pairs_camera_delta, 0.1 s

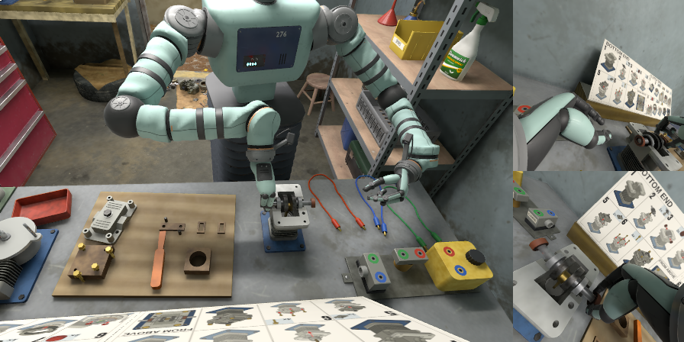R 23 80 685, -4 69 73, 10 73 -68, 10, tips 9 23 104, 13 53 105, 6 38 53. L 281 55 693, -98 20 8, -9 -72 68, 5, tips 13 -26 104, 13 -52 105, 5 -37 62. Base. Camera 678, 6 -69 -72

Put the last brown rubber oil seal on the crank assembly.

R: position x=+0 y=-1 z=+0 rotation rx=+0.0 ry=+0.0 rz=-0.1 grip=-10 thumb thumb_x=+4 thumb_y=+10 thumb_z=-3 index index_x=+2 index_y=-9 index_z=-3 middle middle_x=+0 middle_y=+0 middle_z=+0 | L: position x=+0 y=+0 z=+0 grip=+1 thumb thumb_x=+0 thumb_y=+0 thumb_z=+0 index index_x=+0 index_y=+0 index_z=+0 middle middle_x=-1 middle_y=+0 middle_z=+0 | base forward=+0 left=+0 turn_left=+0.0
